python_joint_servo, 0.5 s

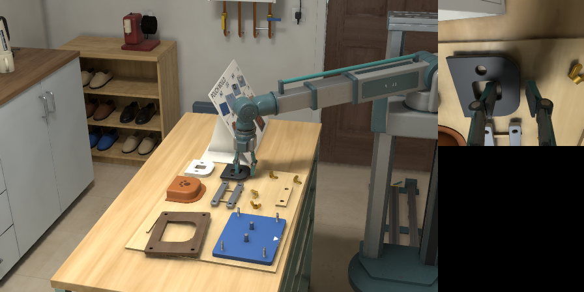R joints 60 85 125 105 0 -85 -58, 395 -594 32, 0 0 -100, 3 100 0, 42. Torso joints 676. Base. Camera 2163 -218 996, -87 -23 -43, -25 97 -2
arm.servo_j([1.046, 1.488, 0.125, 0.105, 0.002, -1.491, -1.015])
arm.gripper.move(0.042)
torso.move(0.676)
base.move(0.000, 0.000, 0.000)

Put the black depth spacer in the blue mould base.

arm.gripper.move(0.000)
